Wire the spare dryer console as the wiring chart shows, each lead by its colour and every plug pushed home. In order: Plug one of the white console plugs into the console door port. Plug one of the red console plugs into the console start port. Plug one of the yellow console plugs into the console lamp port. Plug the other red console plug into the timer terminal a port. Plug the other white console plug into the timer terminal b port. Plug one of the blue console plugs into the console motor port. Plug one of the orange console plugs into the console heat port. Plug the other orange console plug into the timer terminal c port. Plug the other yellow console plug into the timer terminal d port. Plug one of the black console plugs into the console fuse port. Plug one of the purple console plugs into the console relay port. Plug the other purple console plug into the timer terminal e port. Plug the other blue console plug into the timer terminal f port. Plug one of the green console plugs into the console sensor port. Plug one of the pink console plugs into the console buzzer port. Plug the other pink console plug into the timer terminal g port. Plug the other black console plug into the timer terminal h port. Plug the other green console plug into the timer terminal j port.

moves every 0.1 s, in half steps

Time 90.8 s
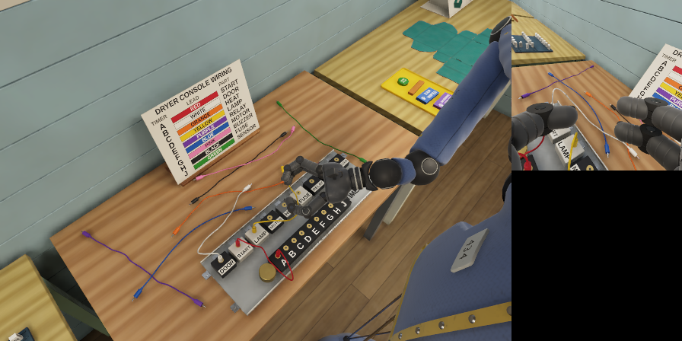C554 R515696378407536502495480598040t500468659i515530660m485531660e666624448

R456496554516494468500
R457496552514494469500
R459496549512494471500
R462498544513492473500
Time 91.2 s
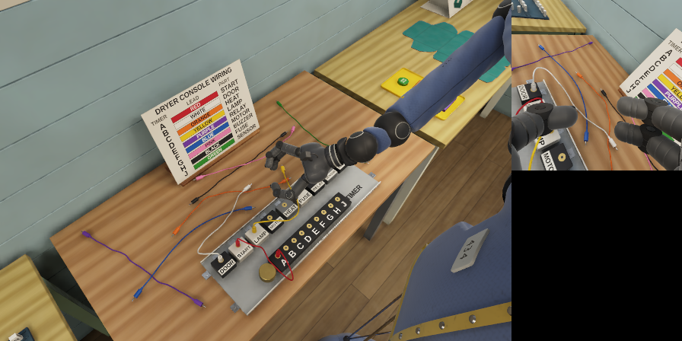C554 R506696390416554504486472595040t500468659i515530660m485531660e662615452

R466498542510492471500
R466500542510492471500
R466500542512492471500
R464504544512490469500
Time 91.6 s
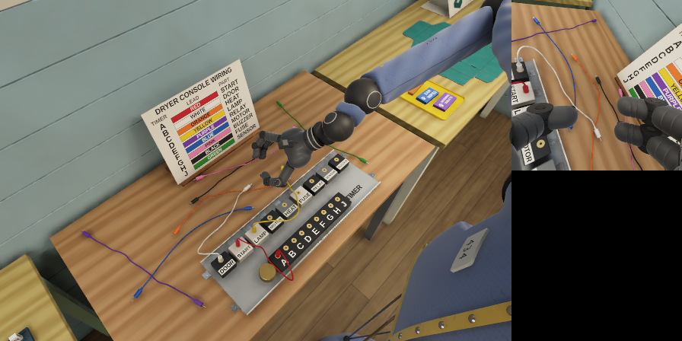C554 R498697399427569504475467591040t500468659i515530660m485531660e653615455

R461504547511488465500
R459506547511488465500
R458528545510486461500
R458560545513482452500
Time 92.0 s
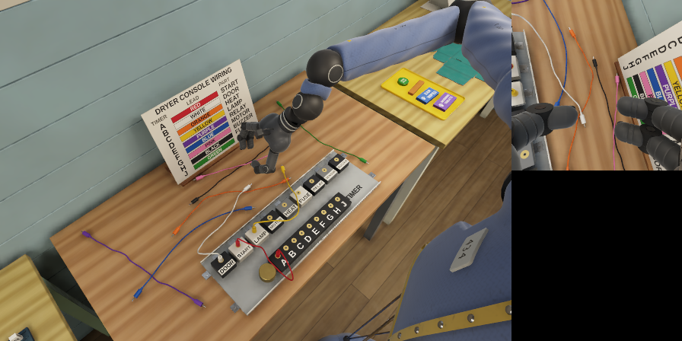C554 R490700411445583504459468585040t500468659i515530660m485531660e632620459

R465590538513480446500
R477612519511478445500
R490624502510476447500
R497628495507478454500e365530481
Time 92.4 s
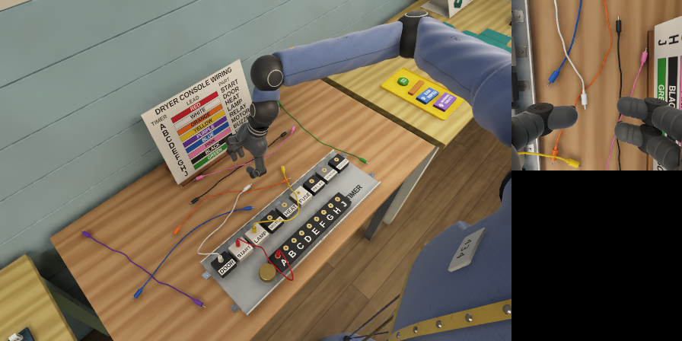C554 R485723418478597505436482575040t500468659i515530660m485531660e601631458

R499624494506482460500e372496485
R500612498503484467500e383476487
R498594500503488475500e403474487
R500572500e439482490
